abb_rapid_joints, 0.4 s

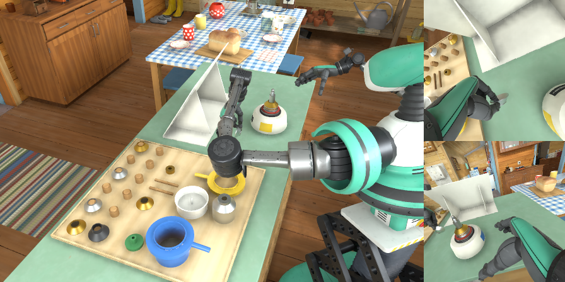R joints 67 37 -39 84 -84 63 -161, 612 -72 139, -28 71 -65, 92 39 4, 96, tips 15 -12 123, 21 106 124, 4 106 125, -13 107 122, -28 104 102. L joints 80 61 -55 102 74 -107 99, 517 294 94, -20 -45 -87, -36 -80 49, 0, tips 16 -42 123, 18 -53 125, 6 -45 63, -10 -43 56, -22 -42 51. Torso joints 166. Base. Camera -422 748 858, 73 -27 -63, -35 -94 0
T_ROB_R: MoveAbsJ [67.2,37.5,-39.4,84.1,-84.3,63.0,-160.9], vmax, fine, tool0;
T_ROB_R: g_MoveTo 96.0;
T_ROB_R: Set_thumb [15.0,-12.0,123.1];
T_ROB_R: Set_index [21.1,105.7,124.2];
T_ROB_R: Set_middle [4.0,106.2,125.3];
T_ROB_R: Set_ring [-12.5,106.7,121.6];
T_ROB_R: Set_little [-28.1,104.4,102.2];
T_ROB_L: MoveAbsJ [79.8,61.3,-54.8,101.7,73.8,-107.4,99.5], vmax, fine, tool0;
T_ROB_L: g_MoveTo 0.0;
T_ROB_L: Set_thumb [16.0,-42.5,122.6];
T_ROB_L: Set_index [17.6,-52.9,124.8];
T_ROB_L: Set_middle [6.4,-45.0,63.1];
T_ROB_L: Set_ring [-10.1,-43.3,55.8];
T_ROB_L: Set_little [-21.9,-41.6,51.3];
Set_torso [165.9];
Set_base [0.0,0.0,0.0];

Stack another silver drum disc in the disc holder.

T_ROB_R: MoveAbsJ [67.2,37.4,-39.4,84.0,-84.3,63.0,-161.0], vmax, fine, tool0;
T_ROB_R: Set_thumb [14.9,-11.9,123.1];
T_ROB_L: MoveAbsJ [76.4,64.9,-51.7,100.1,86.5,-103.2,109.6], vmax, fine, tool0;
T_ROB_L: Set_thumb [19.5,-54.0,117.9];
T_ROB_L: Set_index [19.5,-39.2,118.6];
T_ROB_L: Set_middle [6.4,-45.0,63.0];
T_ROB_L: Set_ring [-10.2,-43.6,55.6];
T_ROB_L: Set_little [-21.3,-40.8,51.5];
